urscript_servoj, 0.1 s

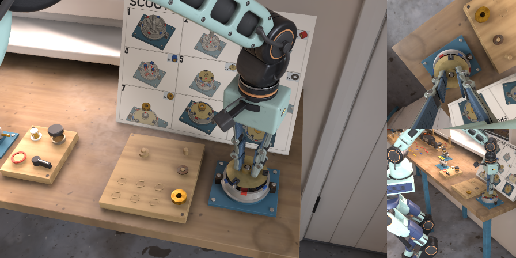R joints 23 40 2 89 -2 51 -24, 541 -208 844, 0 0 -100, -6 100 0, 23. Torso joints 287. Camera 86 -389 1415, 59 40 -71, 55 -84 -1
servoj([0.4037, 0.6982, 0.0285, 1.5466, -0.0310, 0.8984, -0.4219])
rq_move(213)
set_torso([0.287])

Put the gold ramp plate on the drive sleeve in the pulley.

servoj([0.4032, 0.7136, 0.0278, 1.5543, -0.0315, 0.8741, -0.4212])
rq_move(228)
